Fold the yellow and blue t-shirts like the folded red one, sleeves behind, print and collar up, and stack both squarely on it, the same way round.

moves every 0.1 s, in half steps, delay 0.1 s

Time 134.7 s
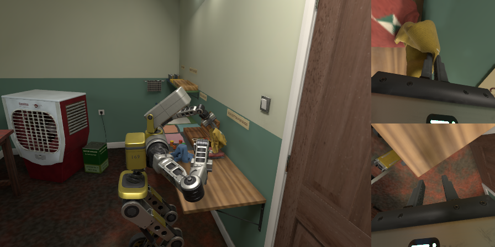C518 R524671509501600500599499486038e509632440 L566649666562577514575436518006e469631684

L527500460
L527500456
L529500452500502500500
L528500449
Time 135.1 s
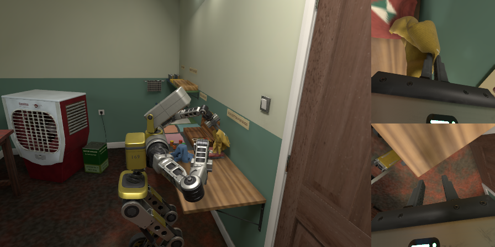C518 R524671509501600500599499486038e509632440 L572649658562578514576437517006e478630681

L528500447499502502500e546486476
L528498447e544486476
L527498448
L523502451
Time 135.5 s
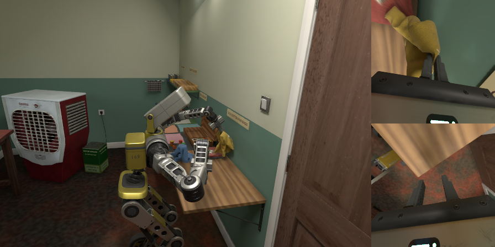C518 R524671509501600500599499486038e509633440 L578649646561578513576438517006e487628676

L519502454501500503500
L518502456
L518504457
L517510459
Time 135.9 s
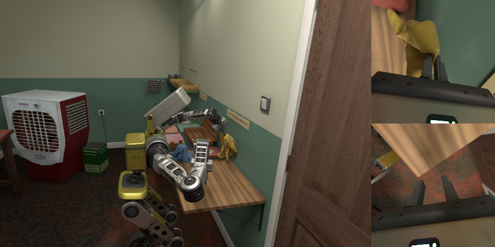C518 R524671509501600500599499486038e509633440 L582650636560579513577439516006e495628670

L518514457
L518518457
L516520456
L513522457
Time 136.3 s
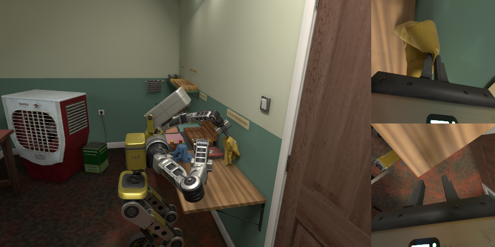C518 R524671509501600500599499486038e509633440 L586653627560579513577439516006e501629665

L513522457
L512520463
L509518469
L506514476
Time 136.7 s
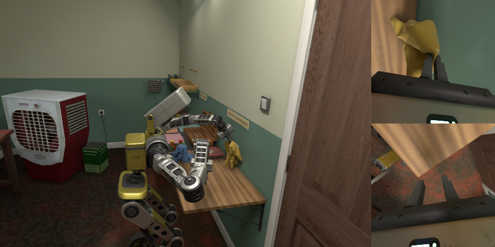C518 R524671509501600500599499486038e509633440 L588657620560579513577439516006e505630661

L505508482
L502504492
L501502498
hold
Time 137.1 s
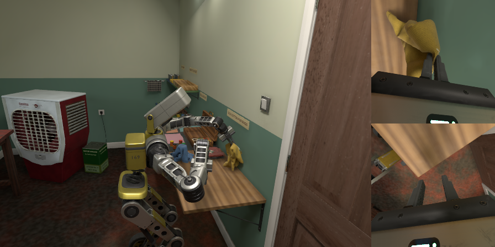C518 R524671509501600500599499486038e509633440 L589659616560579513577439516006e507631659

hold
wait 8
R498500490500498500500 L495498493500504500500
R496500478500496500500 L491496482500508500500
R491500461502496501500 L484492469500512500500
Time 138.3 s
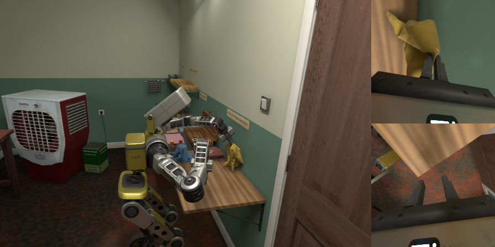C518 R524671508501600500599499486038e508633440 L589660615560579512578439515006e506631659

R490500450502496501500 L479490458500516500500
R489500438499494502500 L475490449500522500500
R488500431499492502500 L472490441499526502500
R485500429500492500500 L470490437499526502500
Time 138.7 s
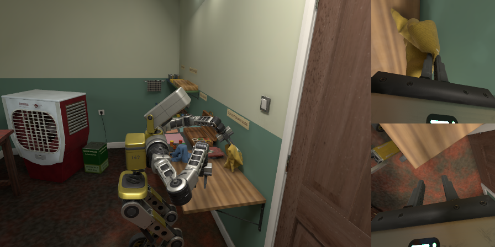C518 R522671498500600500599500490038e494631433 L585658607561579505579439506006e507630658

R484500431500494500500 L470490437499526502500
R487500435500494500500 L470490437499526502500
R487500437500492500500 L470492435499526502500
R486500441498492499500 L471492433500526500500
